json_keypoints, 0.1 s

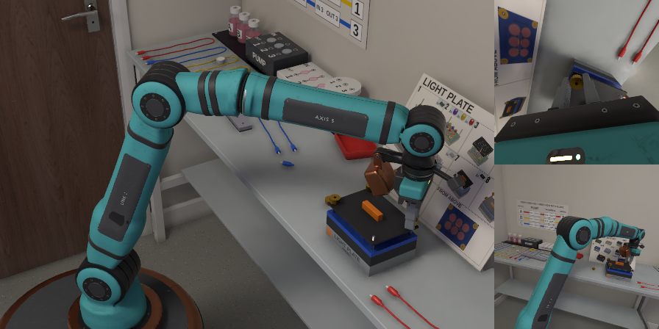R 664 -461 111, 0 0 -100, -74 -68 0, 24. Base. Camera -118 -1504 1110, 30 77 -56, 93 -37 -2
{"arm": {"points": [663.8, -460.2, 231.0, 680.3, -445.7, 111.0, 648.1, -475.4, 111.0]}, "base": [0.0, 0.0, 0.000]}

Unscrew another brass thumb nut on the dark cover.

{"arm": {"points": [663.8, -459.8, 231.3, 671.7, -453.3, 111.3, 656.4, -466.6, 111.3]}, "base": [-0.1, 0.1, 0.000]}
